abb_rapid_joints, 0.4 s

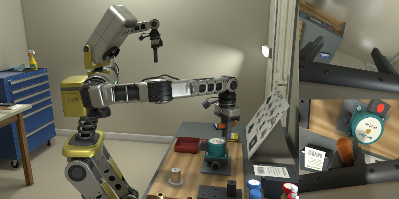R joints 99 31 -103 61 -80 87 -169, 575 -235 170, 0 0 -100, -31 95 0, 17. L joints 12 132 -1 93 133 -99 2, 311 448 404, 0 0 -100, 0 100 0, 110. Torso joints 400. Base. Camera 288 -1325 615, -1 97 -25, 100 0 -4
T_ROB_R: MoveAbsJ [98.9,30.7,-102.6,60.9,-79.5,86.8,-169.3], vmax, fine, tool0;
T_ROB_R: g_MoveTo 17.2;
T_ROB_L: MoveAbsJ [11.8,132.1,-0.6,93.2,132.5,-99.2,2.1], vmax, fine, tool0;
T_ROB_L: g_MoveTo 110.0;
Set_torso [400.3];
Set_base [0.0,0.0,0.0];

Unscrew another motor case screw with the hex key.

T_ROB_R: MoveAbsJ [99.8,30.5,-103.0,60.5,-78.9,87.5,-144.9], vmax, fine, tool0;
T_ROB_R: g_MoveTo 0.0;
T_ROB_L: MoveAbsJ [11.8,132.2,-0.6,93.2,132.5,-99.2,2.1], vmax, fine, tool0;
Set_base [-0.1,-0.1,0.0];
